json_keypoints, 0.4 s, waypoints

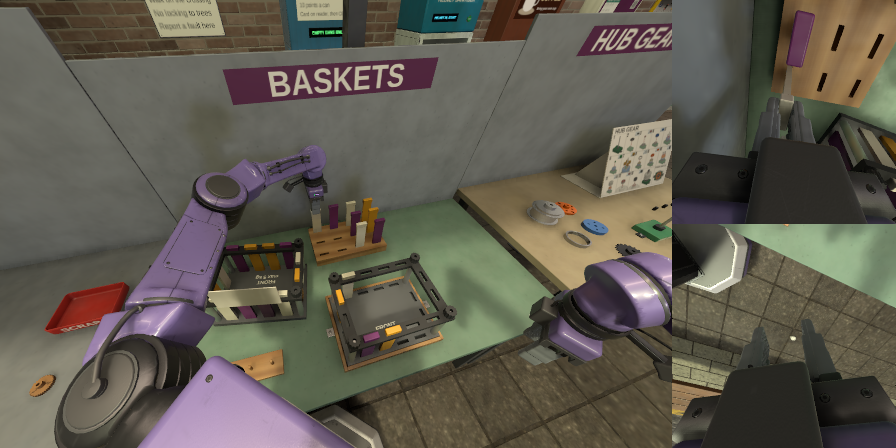R 409 -234 1051, 0 0 -100, 97 -25 0, 38. L 656 388 954, 2 2 -100, -74 -67 -3, 13. Base. Camera 123 36 1510, 63 31 -71, 45 -90 0
{"right": {"points": [409.6, -233.6, 1171.4, 381.2, -226.6, 1051.5, 437.2, -241.3, 1051.3]}, "left": {"points": [653.3, 385.9, 1074.0, 643.5, 376.5, 953.6, 668.1, 399.0, 954.5]}, "base": [0.0, 0.0, 0.000]}

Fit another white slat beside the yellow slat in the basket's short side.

{"right": {"points": [409.5, -233.6, 1171.4, 381.1, -226.6, 1051.5, 437.1, -241.3, 1051.4]}, "left": {"points": [653.5, 385.9, 1103.8, 648.8, 381.0, 983.6, 663.6, 394.5, 984.2]}}
